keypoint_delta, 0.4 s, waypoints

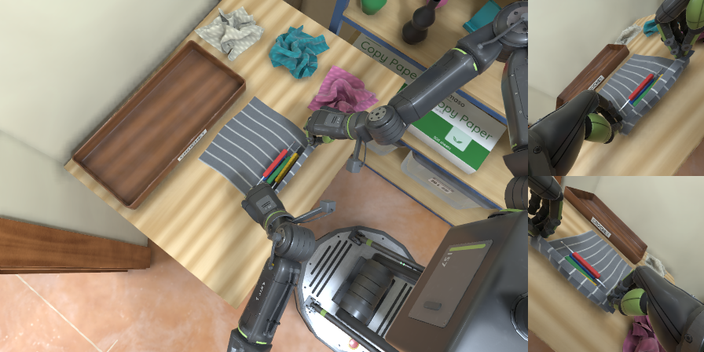R 137 875 323, -10 100 1, -89 -9 45, 0, tips 15 42 125, 23 48 125, 4 50 126, -12 47 122, -27 49 110. L 12 876 161, -2 100 8, 55 8 -83, 0, tips 15 -44 122, 21 -57 125, 4 -53 124, -13 -51 122, -28 -52 110. Base. Camera 933, 1 97 25, 100 -1 0

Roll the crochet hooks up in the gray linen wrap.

R486498513502500498502501497t501516494i498491496m501493496r500500500l500500500 L483498511505501494500500502t501492497i500508497m500501499r500500500l500500500 B500500500
